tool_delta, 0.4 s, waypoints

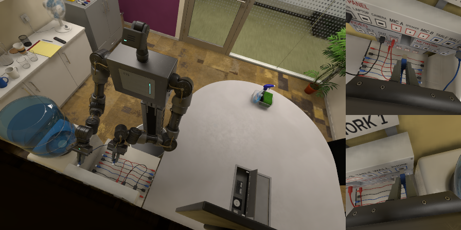R -462 1073 283, -21 78 -59, -94 0 33, 13. L -254 1063 294, -21 80 -56, -95 -3 31, 13. Base. Camera 2128, 9 85 52, 99 -11 0

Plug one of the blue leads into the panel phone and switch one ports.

R511500508500499500487 L500500500500500500487 B500500500
